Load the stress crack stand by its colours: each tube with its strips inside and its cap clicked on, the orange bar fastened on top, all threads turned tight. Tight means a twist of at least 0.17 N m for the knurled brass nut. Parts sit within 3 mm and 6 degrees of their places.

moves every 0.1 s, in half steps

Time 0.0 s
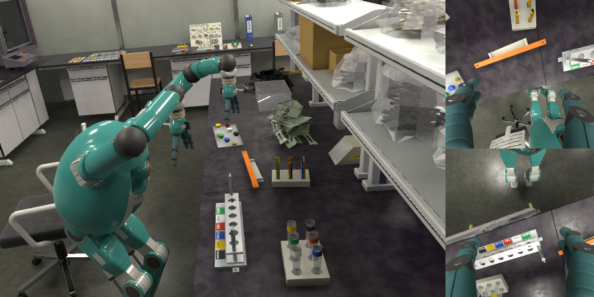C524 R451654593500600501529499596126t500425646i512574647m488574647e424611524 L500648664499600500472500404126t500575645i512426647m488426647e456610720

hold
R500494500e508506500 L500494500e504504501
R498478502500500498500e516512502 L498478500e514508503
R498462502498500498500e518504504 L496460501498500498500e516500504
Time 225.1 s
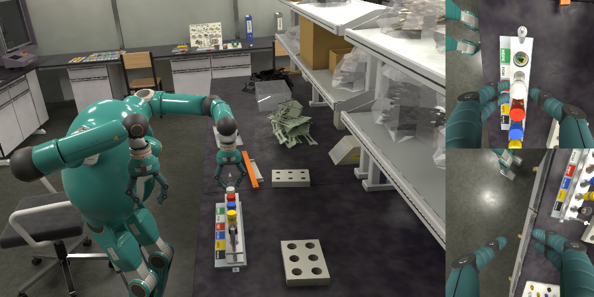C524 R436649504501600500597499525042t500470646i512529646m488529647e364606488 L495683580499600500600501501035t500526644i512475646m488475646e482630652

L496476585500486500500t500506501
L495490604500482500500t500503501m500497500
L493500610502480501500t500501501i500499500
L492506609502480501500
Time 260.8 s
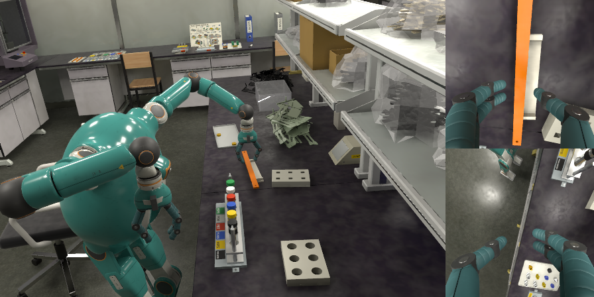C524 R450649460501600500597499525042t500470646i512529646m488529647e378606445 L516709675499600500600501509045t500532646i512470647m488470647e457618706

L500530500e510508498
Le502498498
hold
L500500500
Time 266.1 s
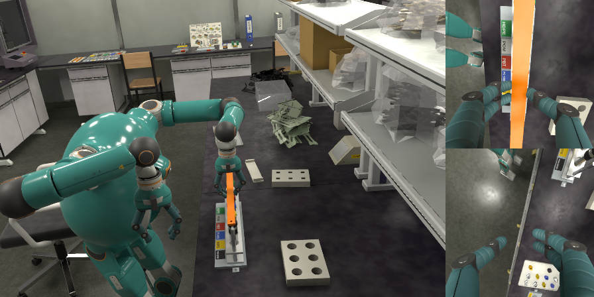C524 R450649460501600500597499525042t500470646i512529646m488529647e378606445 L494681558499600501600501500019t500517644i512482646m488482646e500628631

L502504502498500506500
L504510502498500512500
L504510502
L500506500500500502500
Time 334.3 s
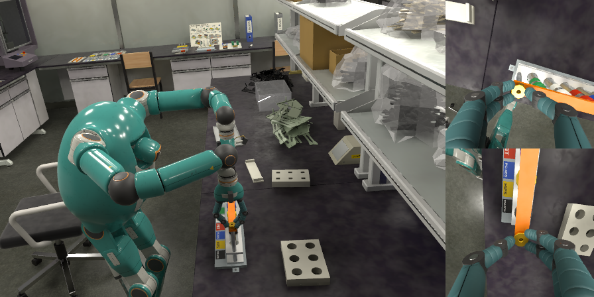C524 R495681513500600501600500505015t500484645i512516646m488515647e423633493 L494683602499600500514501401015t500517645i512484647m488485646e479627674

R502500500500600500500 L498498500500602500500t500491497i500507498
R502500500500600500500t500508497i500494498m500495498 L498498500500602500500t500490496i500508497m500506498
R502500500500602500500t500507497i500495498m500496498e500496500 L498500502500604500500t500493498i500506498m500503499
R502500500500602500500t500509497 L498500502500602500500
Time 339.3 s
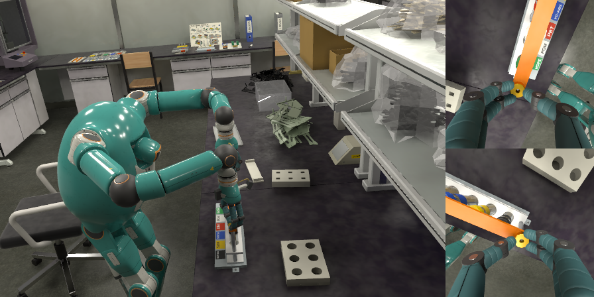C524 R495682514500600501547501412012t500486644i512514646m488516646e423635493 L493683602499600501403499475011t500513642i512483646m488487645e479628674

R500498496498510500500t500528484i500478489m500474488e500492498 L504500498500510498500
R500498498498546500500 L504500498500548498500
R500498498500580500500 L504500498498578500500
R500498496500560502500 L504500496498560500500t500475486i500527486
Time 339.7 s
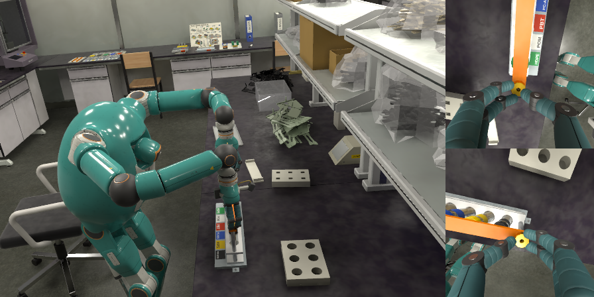C524 R496682514501600501518500402013t500486644i512514646m488517646e424634493 L494682603499600501400499505006t500509640i512483646m488491644e479628675

R498500496500526502500t500527485i500479490 L501504494t500477488i500527488m500517491
R496500496i500481491
Rt500525487i500484492
R494502497500508502500 L499506492500510498500
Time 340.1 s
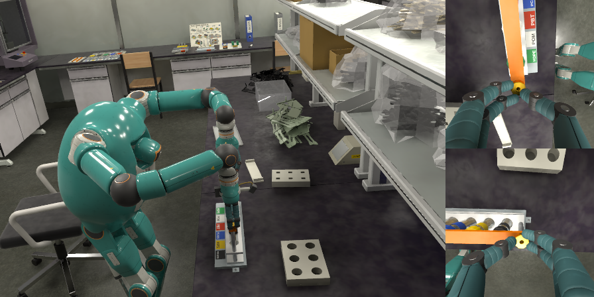C524 R496681514501600501507501400011t500486643i512511645m488518647e424634493 L494682603498600501401498515005t500509641i512482646m488492644e479628675

R494502497500544502500t500524487i500485492m500473487 L499506492498546498500
R496502496500576502500t500524488 L499506494498578498500t500479488i500526488m500515492
R494502497500558502500t500522488i500487493e498496498 L499506492498560498500
R492506499500524502500t500518491i500489495m500474489 Lt500482490i500526489m500510494
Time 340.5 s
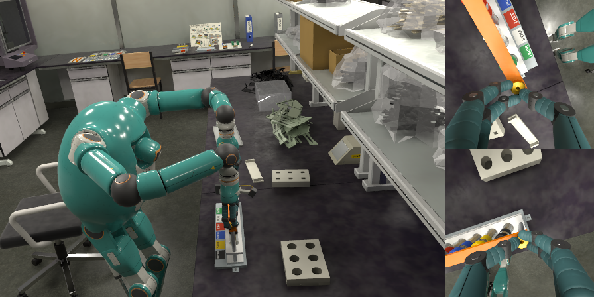C524 R497681514501600501470502405003t500492641i512506643m488519647e424634493 L494682603499600501414498551003t500508640i512481647m488495643e479628675

Rt500517492m500475490 Lt500482491i500525489
Rt500516492i500491496m500476490 Lt500483491m500509494
Rt500514493i500493496m500477490 L497508490498512498500t500484492i500524490m500508495
Rt500513494i500494497m500478491 L497508492498548498500
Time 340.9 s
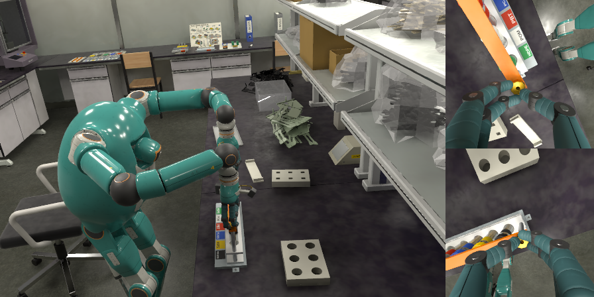C524 R497681514502600501468502405003t500492641i512506643m488519648e424634493 L494682603499600501416498554003t500508640i512481647m488495643e479628675

Rt500511495i500495497m500479492 L497508492498580498500
Rm500480492 L497506490498562498500
Rt500510496i500496498
Rm500481493 L495508492500506500500t500483492i500523491m500504499
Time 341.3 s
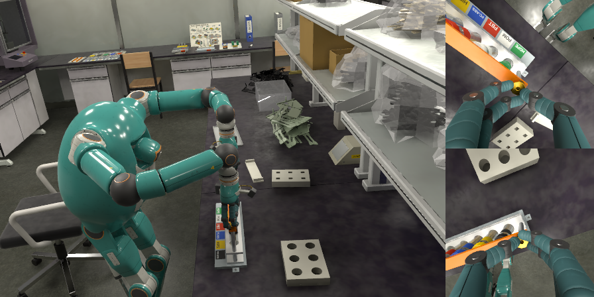C524 R497680514502600502468502405003t500492641i512506643m488519648e424634493 L495682603499600501442499581001t500509641i512482646m488500640e479628675

Rt500509496i500497498 Li500522491m500503499
Rm500482493 Li500522492
Rt500508497i500498499 L495508492498502500500t500487494i500516494m500502499
Rt500503499i500502500m500487495 Lt500496498i500506498m500501499
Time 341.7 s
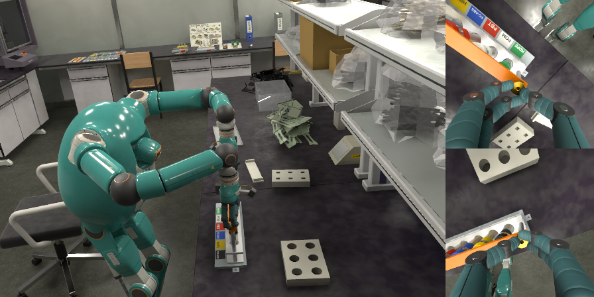C524 R497680514502600502468502405003t500492642i512506643m488520648e424634493 L495682603499600501443499582000t500509642i512483647m488500641e479627675

Rt500492502i500511502m500496497 Lt500501500i500499500m500499500
Rt500485504i500517503m500503499 Lt500502500i500498500m500498500
Rt500483504i500519504m500503499 L494510495t500503500i500496500m500496500
Rt500481505i500521505m500504500 Lt500504501i500495500m500495501
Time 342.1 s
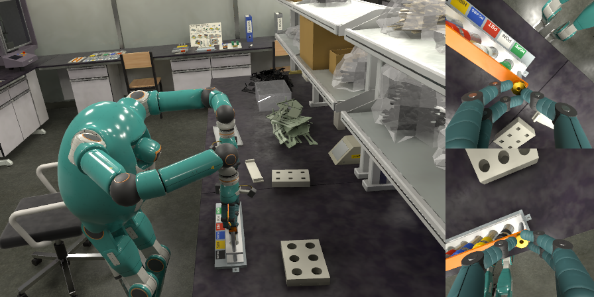C524 R497680514502600502468502405017t500482644i512510643m488522647e424634493 L495682603500600501443499582004t500510641i512480647m488498640e479628675

R490508499t500490502i500521505 Lt500512503i500494500m500483504
Rt500498501i500509502m500501500 Lt500516505i500498500m500477506
Rt500502500i500499500 Lt500518505m500474507
Ri500495499 Lt500507503m500473508
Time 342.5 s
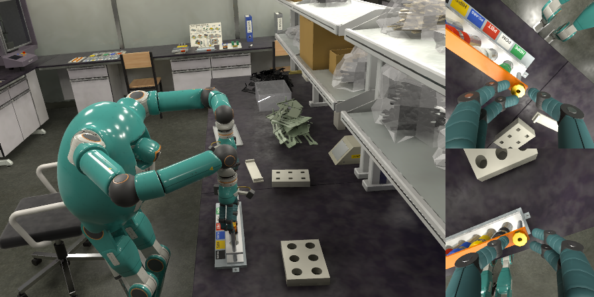C524 R495681513501600501467501405035t500474646i512528648m488524647e423634493 L494682602500600500443499582024t500525645i512476647m488490641e479628675

R502498500m500499500 L502504500t500500501m500471508
R506478499 L504480502t500497500m500470508
R510452499502498498500 L506454503502498502500m500471506
R508426499 L506420503502496500500m500501500
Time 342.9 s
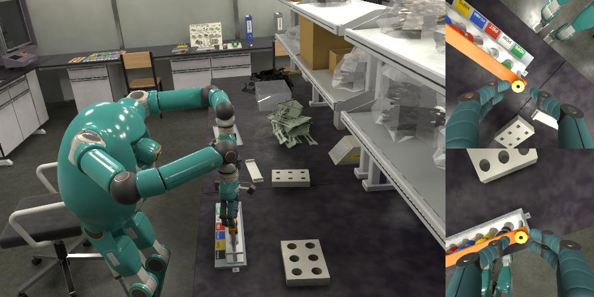C524 R496676514501600502468502405031t500475646i512524647m488523647e424632493 L494677603499600501443499582039t500525646i512476647m488462649e479625675

R502412500 L500402502500494500500m500513498
R500406502e507438509 L498402500500488500500m500515498
R500416500e503426510 L500418500500480500500m500509499e489442493
R500456498498500502500e501454508 L500464500500474500500m500505499e492454501
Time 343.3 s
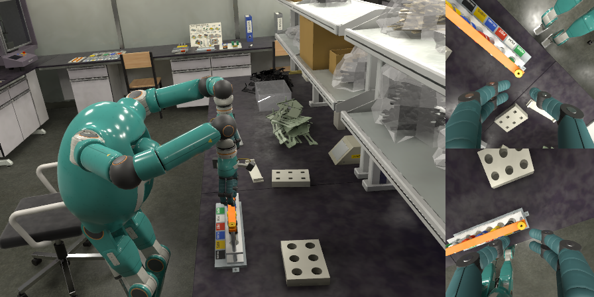C524 R497656514502600502469502405031t500475646i512524647m488523647e426619495 L495656603500600501436499576032t500525646i512477647m488474647e478613673

R500500500 L500508500500474500500e497484506
L502522500500484502500
hold
R500500500 L500502500
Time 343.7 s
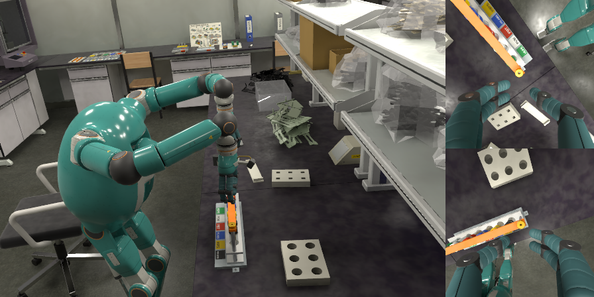C524 R497656514501600501469501405031t500475646i512524647m488523647e426618495 L495657603499600501426499568031t500525646i512477647m488477646e477611674

hold
hold
hold
R500504500
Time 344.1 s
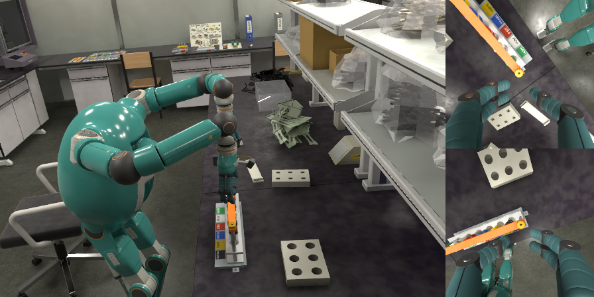C524 R497656514501600501469501405031t500475646i512524647m488523647e426618495 L495658603499600501427499568031t500525646i512477647m488477646e477611674

R500504500 L500502500
hold
hold
hold
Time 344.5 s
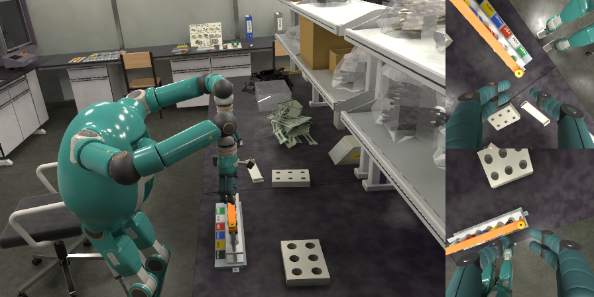C524 R497656514501600501469501405031t500475646i512524647m488523647e426618495 L495658603499600501427499568031t500525646i512477647m488477646e477611674

R500502500
hold
hold
hold
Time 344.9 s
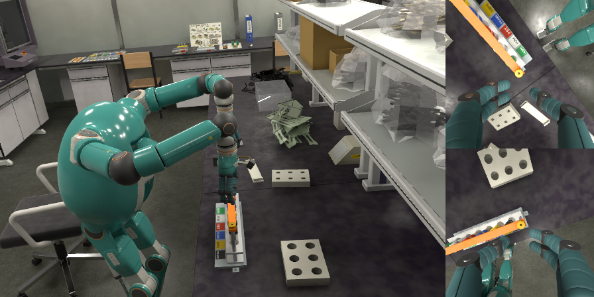C524 R497656514501600501469501405031t500475646i512524647m488523647e426618495 L495658603499600501427499568031t500525646i512477647m488477646e477611674

done
